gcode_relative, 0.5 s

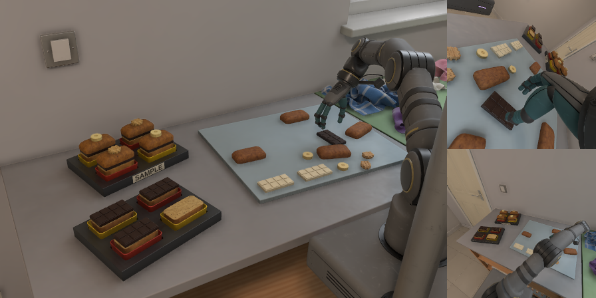R 522 -153 72, 0 0 -100, -3 100 0, 52, tips 13 7 104, 18 72 106, 4 72 105. Base. Camera -397 692 693, 76 -41 -51, -47 -88 1

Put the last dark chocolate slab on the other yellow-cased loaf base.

G91 G1 X-0.4 Y-1.9 Z-10.0 A0.0 B0.0 C0.0 S52.5
